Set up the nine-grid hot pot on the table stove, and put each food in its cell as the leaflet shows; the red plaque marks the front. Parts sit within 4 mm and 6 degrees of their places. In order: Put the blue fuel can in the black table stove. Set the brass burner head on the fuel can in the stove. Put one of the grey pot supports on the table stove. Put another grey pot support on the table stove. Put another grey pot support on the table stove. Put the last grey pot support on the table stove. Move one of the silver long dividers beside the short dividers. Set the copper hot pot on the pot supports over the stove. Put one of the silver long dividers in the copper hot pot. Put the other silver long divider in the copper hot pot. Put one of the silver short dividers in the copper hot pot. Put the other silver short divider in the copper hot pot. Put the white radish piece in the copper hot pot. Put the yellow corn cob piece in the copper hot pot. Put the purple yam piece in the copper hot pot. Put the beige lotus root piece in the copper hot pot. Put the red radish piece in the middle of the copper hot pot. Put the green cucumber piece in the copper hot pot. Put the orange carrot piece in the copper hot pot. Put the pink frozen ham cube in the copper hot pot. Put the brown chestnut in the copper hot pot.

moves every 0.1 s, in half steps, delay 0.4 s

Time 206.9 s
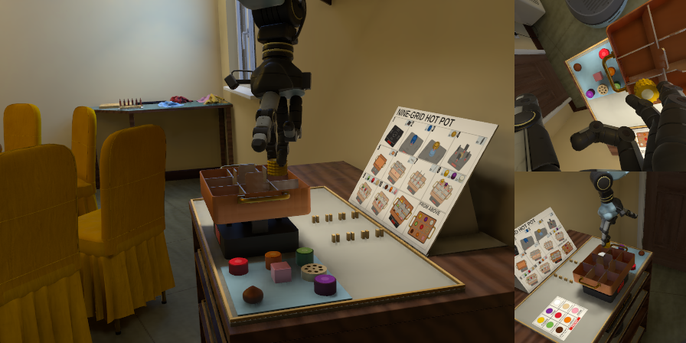C513 R508545496495597475517526595150t500383661i530603672m500557678r470475619e446429429

R518500607500462500500e529528569
R517516602501464498500e532536569
R513542578501472498500
R509564549501482498500
R504564519
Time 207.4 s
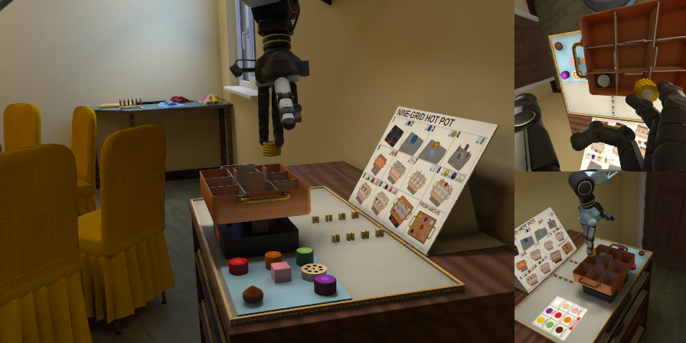C513 R513542524504597475484526595150t500383661i530603672m500557678r470475619e454435446

R501548506e513526502
R498524499503500499500
hold
hold
hold
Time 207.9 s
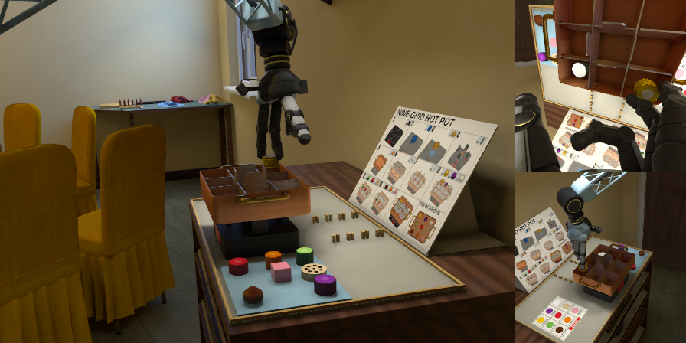C513 R515554533507597475474526593150t500383661i530603672m500557678r470475619e460444456

hold
hold
R501514503500498500500
R501530506
R499544504
R499544502
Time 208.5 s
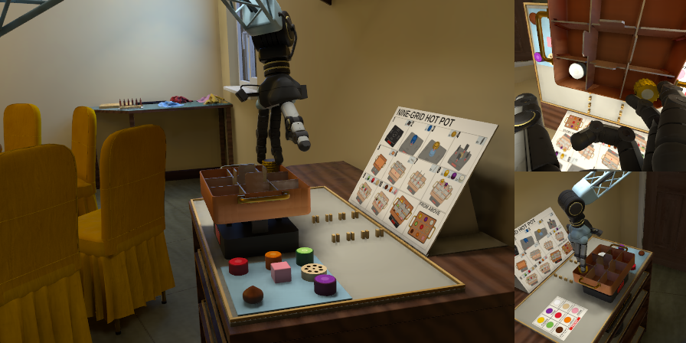C513 R514555533507597476474525593150t500383661i530603672m500557678r470475619e460445455

R498538499
R500528500e508520498
R500516500
hold
hold
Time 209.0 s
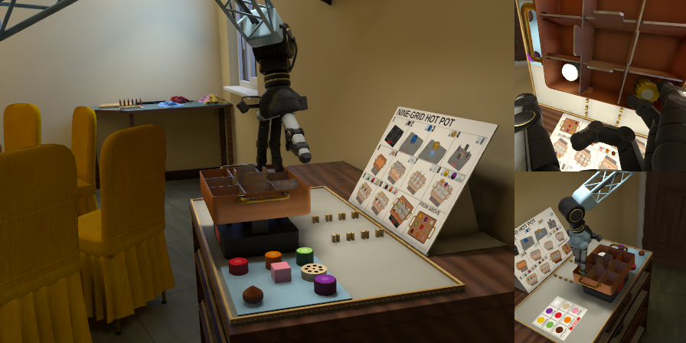C513 R515565534507597476473525593150t500383661i530603672m500557678r470475619e463449457

hold
hold
Ri500502499m500497500
Ri500503498m500495500
Ri500503498m500493499
Rm500496499
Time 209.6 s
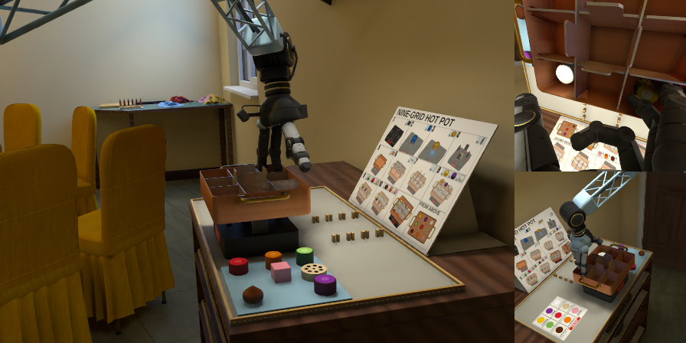C513 R515567534507597476473525593150t500383661i530603672m500557678r470475619e463451456

Ri500500501m500501500
Ri500499501m500503501
hold
Ri500500499m500502500
Ri500500499
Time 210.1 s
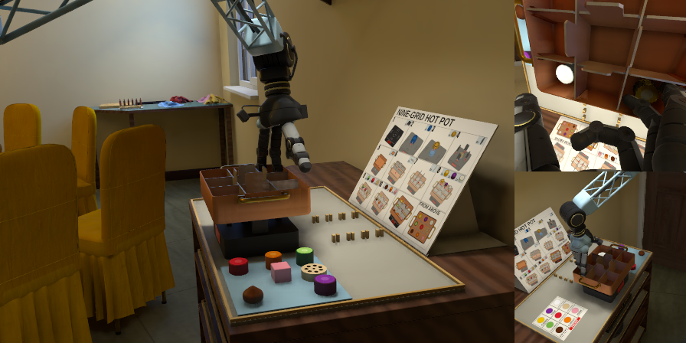C513 R515567534507597476473525593145t500383661i530607670m500551678r470475619e463451456

hold
hold
R501484498
R501466498
R500446500
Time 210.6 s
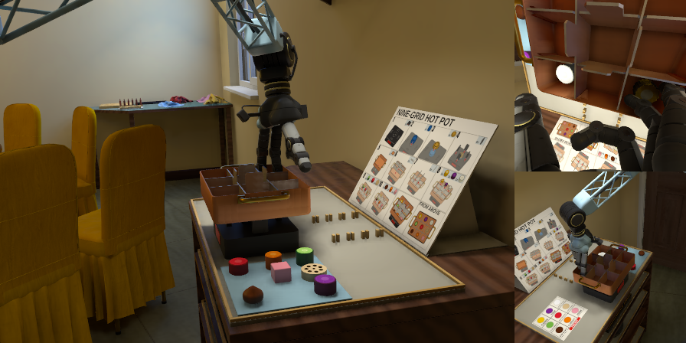C513 R515567534507597476473525593148t500383661i530605671m500554678r470475619e463451456

R499436497e485468490
R504428479e480464475
R509432453499498502500e478462461
R519450424500496500500e476466441
R523474403500496500500e478476428
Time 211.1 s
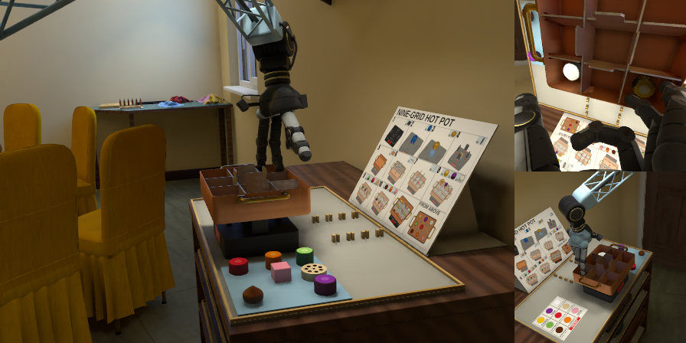C513 R515557533507597476473525593148t500383661i530605670m500554678r470475619e461445455

R526496391500496500500e479488422
R525506389499496502500e481494427
R525510392499496502500e480496429
R526512391500494500500e478498431
R526512391e478500431
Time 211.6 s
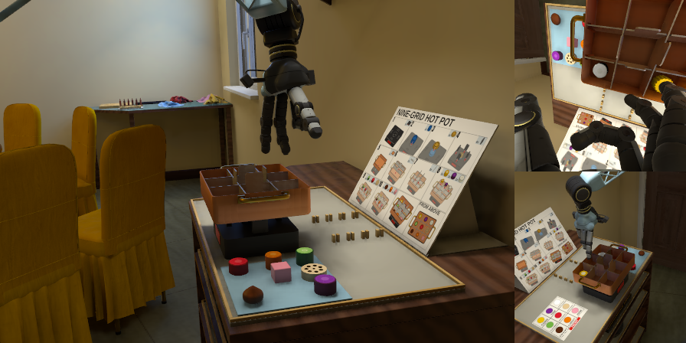C513 R519547514508597476470525592148t500383661i530605670m500554678r470475619e455438440

R525514389500496500500e477504432
R524512391498496499500e478504435
R525514389498494499500e477506437
R526512391500494500500e476506441
R526516391500496500500e477512444
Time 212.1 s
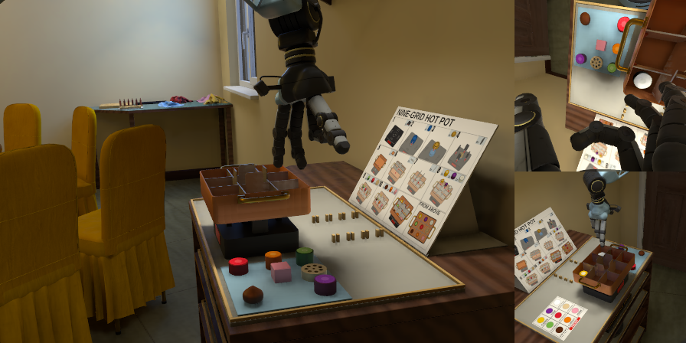C513 R526550486508597477466525591148t500383661i530605670m500554678r470475619e450438422

R524524394500496500500e480518446
R522536397498496499500e486526448
R522554409498496499500
R519572424498496499500
R512588448e513550477
